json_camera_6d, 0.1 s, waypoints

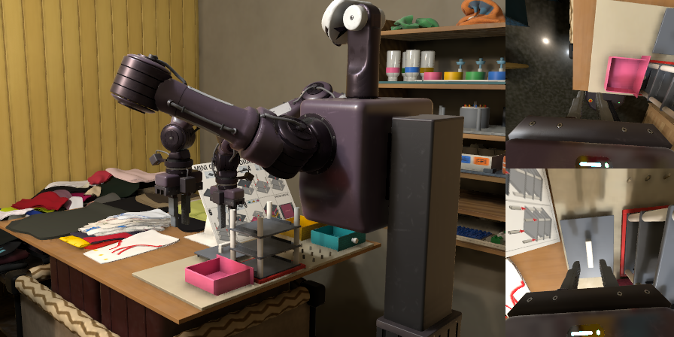R -79 177 1638, 0 99 16, 69 12 -71, 36. L -179 128 1300, 0 99 17, 72 -12 69, 22. Base. Camera 554, 0 -99 -17
{"right": {"position": [-0.079, 0.177, 1.638], "rotation": [0.720, -0.116, 0.684, 0.694, 0.116, -0.711], "gripper": 0.036}, "left": {"position": [-0.179, 0.128, 1.300], "rotation": [-0.695, -0.123, 0.708, 0.719, -0.116, 0.686], "gripper": 0.022}, "base": [0.000, 0.000, 0.000]}

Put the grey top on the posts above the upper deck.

{"right": {"position": [-0.079, 0.204, 1.642], "rotation": [0.725, -0.108, 0.680, 0.688, 0.121, -0.715], "gripper": 0.036}, "left": {"position": [-0.179, 0.128, 1.300], "rotation": [-0.693, -0.124, 0.711, 0.721, -0.110, 0.684], "gripper": 0.022}, "base": [0.001, 0.000, 0.000]}
